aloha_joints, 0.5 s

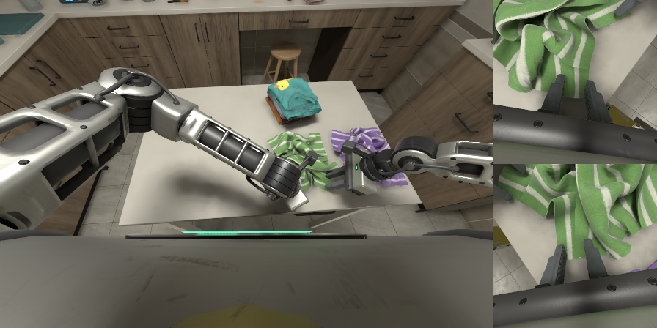R joints 80 81 -122 124 -105 38 -31, 296 -260 858, 11 36 -93, 96 -27 1, 27. L joints 72 -2 -114 106 -134 62 61, 262 -134 856, 17 -33 -93, -89 -46 0, 30. Torso joints 479. Base. Head 0 62. Camera 104 0 1333, 47 0 -88, 0 -100 0
[1.264, -0.043, -1.984, 1.855, -2.340, 1.084, 1.056, 0.27, 1.405, 1.406, -2.127, 2.168, -1.835, 0.667, -0.534, 0.25, 0.479, 0.000, 0.000, 0.000, -0.001, 1.083]

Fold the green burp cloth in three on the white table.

[1.265, -0.036, -1.985, 1.855, -2.340, 1.078, 1.051, 0.17, 1.402, 1.399, -2.127, 2.156, -1.823, 0.664, -0.543, 0.18, 0.479, 0.000, 0.000, 0.000, -0.001, 1.082]
